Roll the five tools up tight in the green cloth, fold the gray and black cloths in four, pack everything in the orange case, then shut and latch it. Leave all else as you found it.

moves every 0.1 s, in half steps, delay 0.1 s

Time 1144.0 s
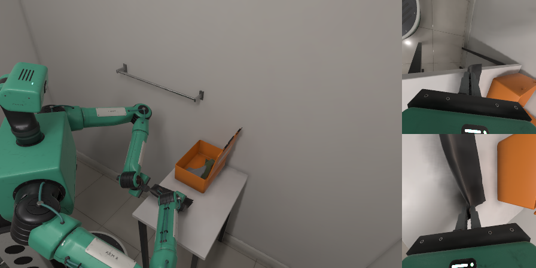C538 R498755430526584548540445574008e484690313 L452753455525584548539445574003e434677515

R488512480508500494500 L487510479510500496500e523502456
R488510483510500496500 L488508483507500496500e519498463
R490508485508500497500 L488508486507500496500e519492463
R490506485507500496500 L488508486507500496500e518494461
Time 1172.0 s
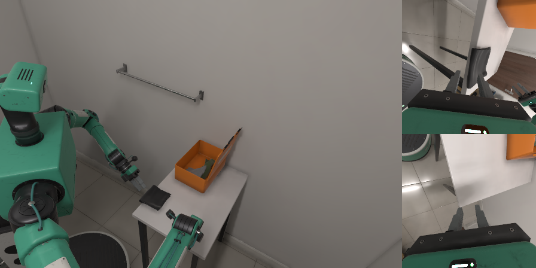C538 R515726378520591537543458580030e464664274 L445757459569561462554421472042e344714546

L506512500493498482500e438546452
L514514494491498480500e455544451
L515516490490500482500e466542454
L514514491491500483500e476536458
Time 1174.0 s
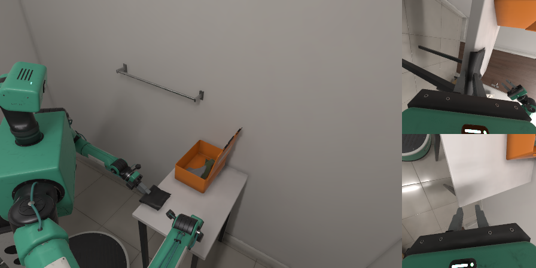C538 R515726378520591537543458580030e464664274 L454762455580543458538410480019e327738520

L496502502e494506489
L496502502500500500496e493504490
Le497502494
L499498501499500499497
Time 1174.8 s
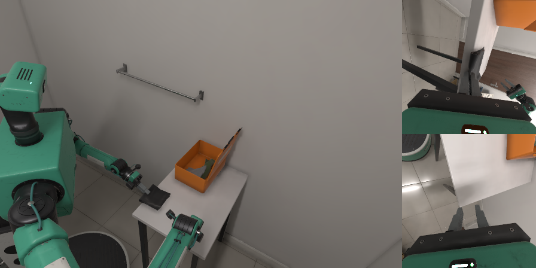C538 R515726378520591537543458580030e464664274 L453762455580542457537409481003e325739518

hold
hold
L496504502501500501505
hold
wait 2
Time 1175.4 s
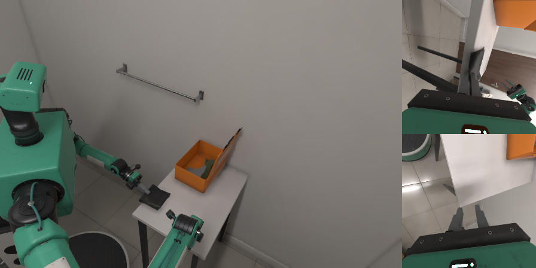C538 R515726378520591537543458580030e464664274 L453762455580542458537409480004e325739518

hold
L503490497505500513500
L508476494512500522500
L513468493515502525500
L511466494513502524500
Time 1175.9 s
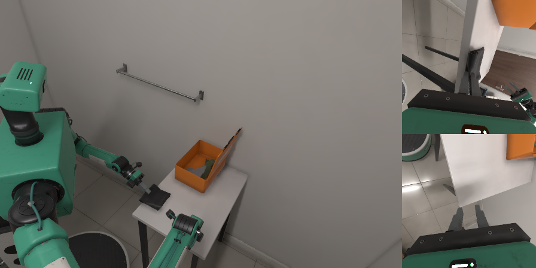C538 R515726378520591537543458580030e464664274 L455759454575553460547415475004e329741517

L510464493512500525500
L511464494512500525500
L513462495513502524500
L514460497515502525500
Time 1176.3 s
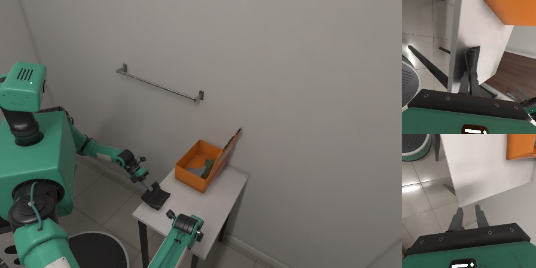C538 R515726378520591537543458580030e464664274 L458751453563569466561428468004e345743517

L514456497515500525500
L514456497515500525500
L513458498513500527500
L513458498513500527500
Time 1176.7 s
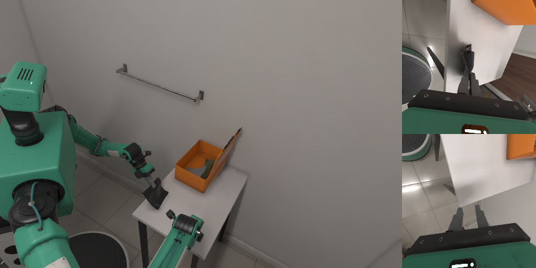C538 R515726378520591537543458580030e464664274 L461742452549583474574445461004e367742516

L513458498515502525500e606466493
L513454498515502525500e605448506
L518444504513500524500e605428520
L524436509512500522500e602412526
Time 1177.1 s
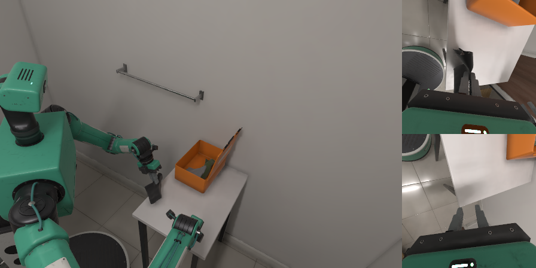C538 R515726378520591537543458580030e464664274 L465732452531593483582464456004e390734515

L524434512512500522500e595402525
L526432514512500522500e585396521
L526432514512500522500e577392515
L526434516512500522500e567390514
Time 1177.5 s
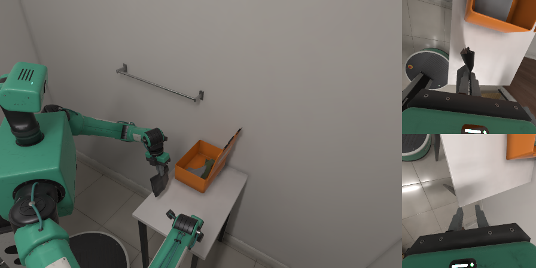C538 R515726378520591537543458580030e464664274 L471717454515599492587483454004e411713521

L533440532509500517500e546388524
L544448550507500513500e525384538
L547450558504500510500e514380538
L545454560503500508500e506386531
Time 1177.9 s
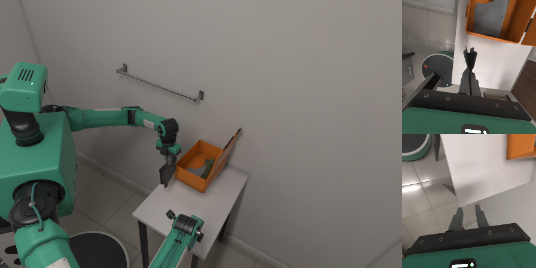C538 R515726378520591537543458580030e464664274 L480705462502600499588498453004e422688526

L542470560e498410526
L537490560501502501500e489434523
L532498562e488446519
L532498562e490458513
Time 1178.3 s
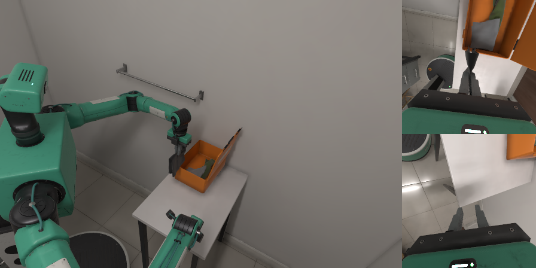C538 R515726378520591538543457580030e464665274 L489700475498600500588501452004e421667533

L531500560500502497500
L532500559
L532498559501502499500
L531500557
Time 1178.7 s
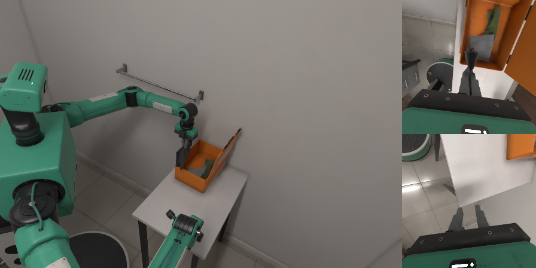C538 R515726378520591537543458580030e464664274 L497700488499600500587501451004e419662535

L518516539
L506534520
L500542511
L500542511
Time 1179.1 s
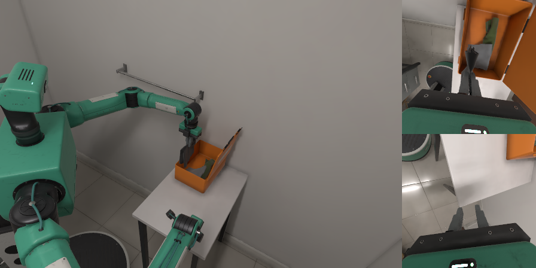C538 R515726378520591537543458580030e464664274 L501705495499600500587501451004e419663536

L500542511
L500538511
L499524507
hold
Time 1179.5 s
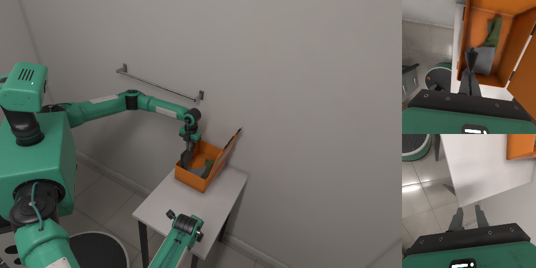C538 R515726378520591537543458580030e464664274 L502714498499600500587501451004e418667536

hold
hold
hold
hold
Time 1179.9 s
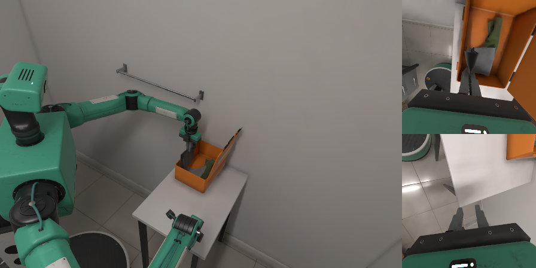C538 R515726378520591537543458580030e464664274 L502715498499600500587501451004e418668536

hold
hold
hold
hold
hold
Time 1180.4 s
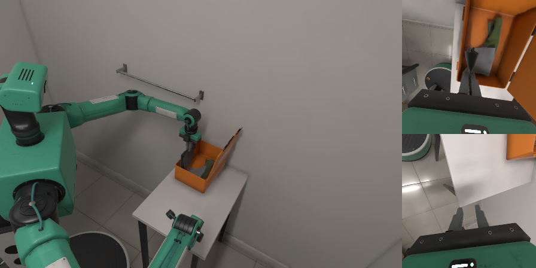C538 R515726378520591537543458580030e464664274 L502715498499600500587501451004e418668536

hold
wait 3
L494518503
L492538503
L489546503
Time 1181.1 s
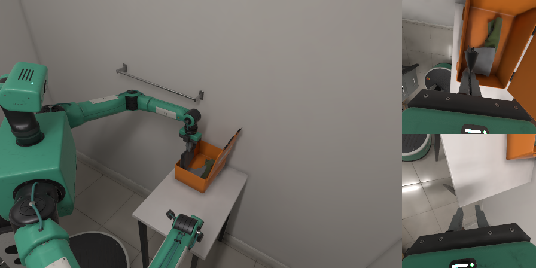C538 R515726378520591538543458580030e464664274 L502716498499600500587501451004e417668536

L489544503499502499500
L489542506
L490542504
L497534500501500501500
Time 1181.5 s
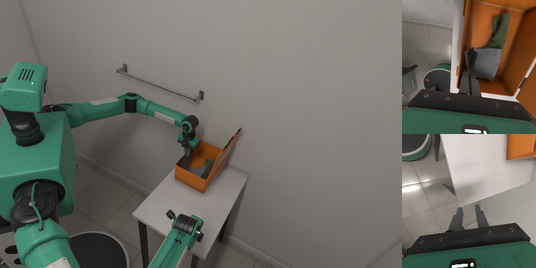C538 R515726378520591537543458580030e464664274 L500726499500600500587500450004e415673537

L506526497503500503500
L511522494503500503500
L511522491502500504500
L517522488502500504500
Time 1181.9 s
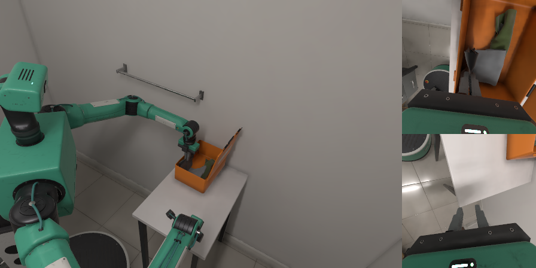C538 R515726378520591537543458580030e464664274 L501733498498600501587502450004e417676535

L525520485504500504500
L529520484504500504500
L529518484503500506500
L525518485503500506500
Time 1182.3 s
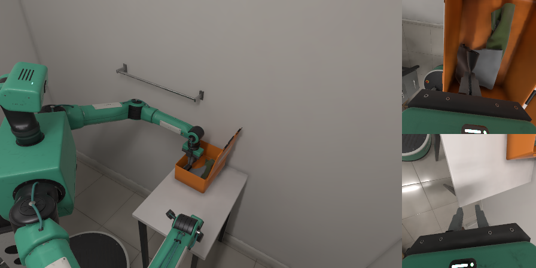C538 R515726378520591537543458580030e464664274 L507738495494600503587507450004e424678528

L525514485503500503500
L524514487503500503500
L522512488
L518510490501500501500
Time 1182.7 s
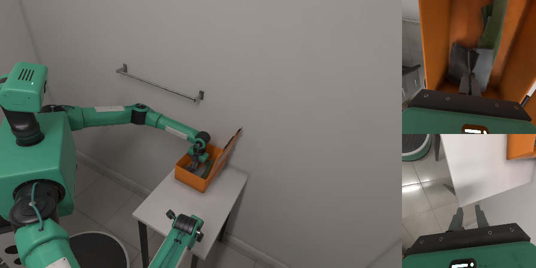C538 R515726378520591537543458580030e464664274 L513743491490599505586511451004e431679519

L514510491
L513508493
L511506494
L506504497
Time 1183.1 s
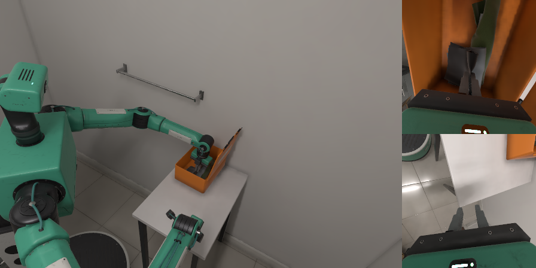C538 R515726378520591537543458580030e464664274 L517745489489599506586513451004e434679513

hold
hold
hold
hold
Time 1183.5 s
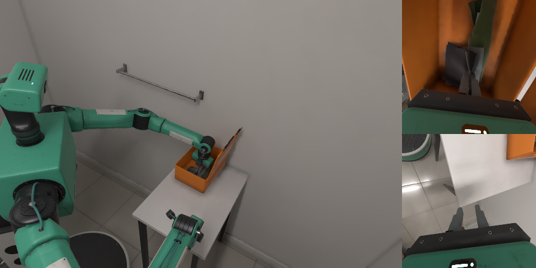C538 R515726378520591537543458580030e464664274 L518746489489599506586512451004e435680511

L500502500498500496500
L503504497497500494500
L503506497497500494500
L504506496497500494500
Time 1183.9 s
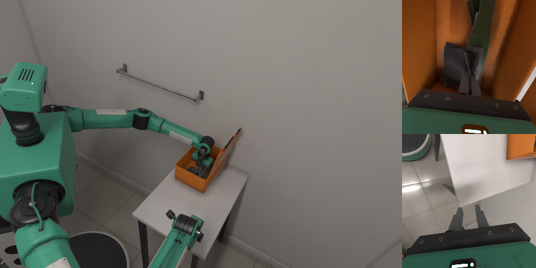C538 R515726378520591537543458580030e464664274 L519747488492600504586510451004e435680512

hold
hold
hold
hold
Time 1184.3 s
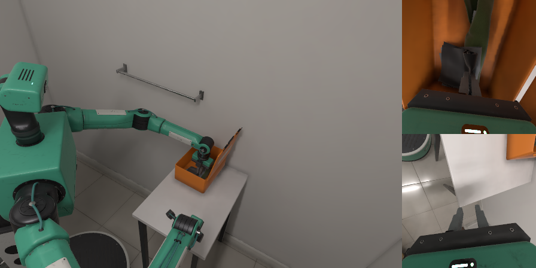C538 R515726378520591537543458580030e464664274 L520748488493600503587508451004e434681512

hold
hold
hold
hold
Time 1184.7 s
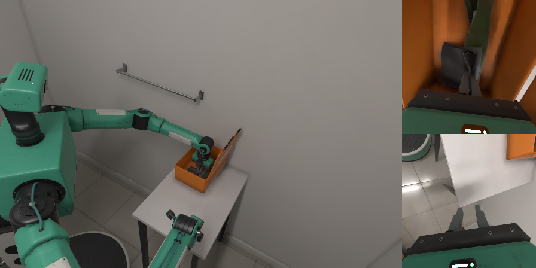C538 R515726378520591537543458580030e464664274 L520748488493600503587508451004e434681512

L497498500500500497510
L499498501498500496508
L499500501
L497500500499498499506
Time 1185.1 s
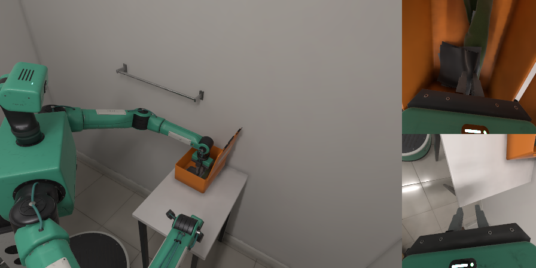C538 R515726378520591537543458580030e464664274 L520748488495600503587506450012e434681513

L497498500
L499498501498500496500
L503496497496500490500
L507494496491500486500
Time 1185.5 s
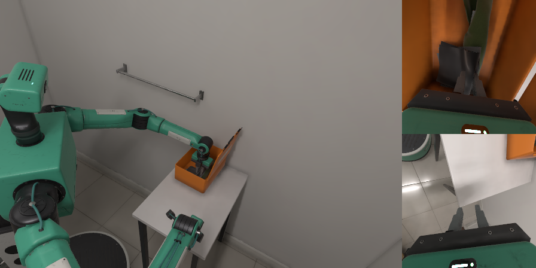C538 R515726378520591538543458580030e464664274 L520748488498600502587503451018e433681513

L510494493490500482500
L510492493491500483500
L504482496494500489500
L500470500
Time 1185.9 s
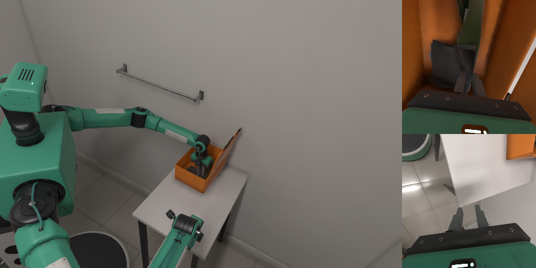C538 R515726378520591537543458580030e464664274 L523746486509599496587490451018e430683518

L499466501
L496464502500500503504
L486452506502500504500
L476440510503500506504
